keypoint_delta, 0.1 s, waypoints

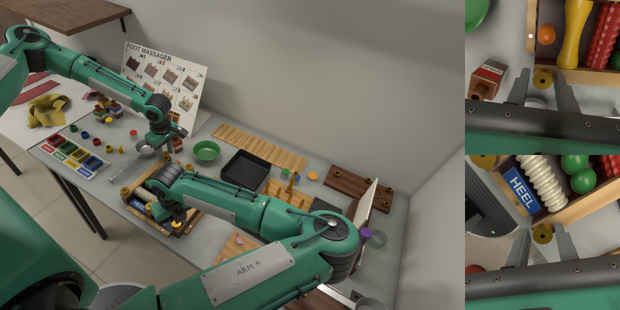R -122 711 381, 0 100 0, 80 0 60, 35. L -204 712 663, 0 100 0, -60 0 -80, 36. Base. Camera 780, 5 73 69, 100 -6 0

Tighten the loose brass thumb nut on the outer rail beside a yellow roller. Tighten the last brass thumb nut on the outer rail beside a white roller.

R500500500523501482477501518 L501500500527500488473500510 B500500500
